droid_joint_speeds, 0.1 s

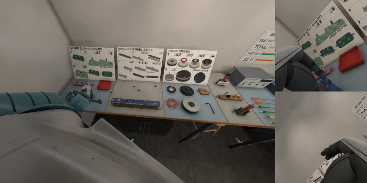R joints 10 44 20 106 121 -59 37, 438 -300 448, 0 100 10, 100 0 2, 96, tips 15 -12 123, 21 106 124, 4 106 125. L joints -40 13 33 132 -14 -54 53, 240 539 131, 22 33 -92, -54 -74 -40, 2, tips 15 -35 124, 16 -60 125, 7 -45 63. Torso joints 427. Base. Head 35 50. Camera 97 44 640, 53 37 -77, 57 -82 0

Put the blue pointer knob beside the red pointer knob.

[0.00, 0.00, 0.00, -0.01, 0.00, 0.00, 0.00, 0.00, 0.000, 0.000, 0.000, 0.000, 0.000, 0.000, 0.000, 0.000, 0.000, 0.04, 0.66, -0.49, 0.18, 0.55, -0.14, -0.47, 1.00, 0.000, 0.000, 0.000, 0.000, 0.000, 0.000, 0.000, 0.000, 0.000, 0.000, 0.000, 0.000, 0.00, 0.00, 0.00]
